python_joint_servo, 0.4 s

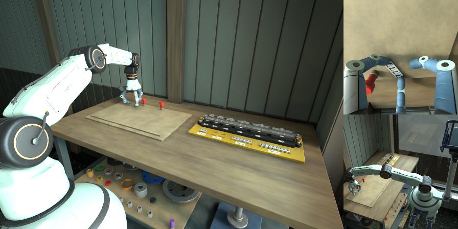R joints 76 60 41 11 77 -44, 152 -668 16, 1 0 -100, 83 -56 0, 49, tips 0 -36 138, 25 14 132, -28 17 134. Torso joints 166. Base. Camera -548 171 414, 43 -81 -40, -88 -47 0
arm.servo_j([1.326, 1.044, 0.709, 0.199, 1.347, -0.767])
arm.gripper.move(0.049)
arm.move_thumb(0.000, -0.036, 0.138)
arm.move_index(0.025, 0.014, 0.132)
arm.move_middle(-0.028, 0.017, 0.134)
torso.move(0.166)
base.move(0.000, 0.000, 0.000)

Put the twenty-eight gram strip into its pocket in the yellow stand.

arm.servo_j([1.290, 1.011, 0.763, 0.200, 1.319, -0.735])
arm.gripper.move(0.033)
arm.move_thumb(0.000, -0.031, 0.135)
arm.move_index(0.023, 0.013, 0.131)
arm.move_middle(-0.024, 0.012, 0.131)
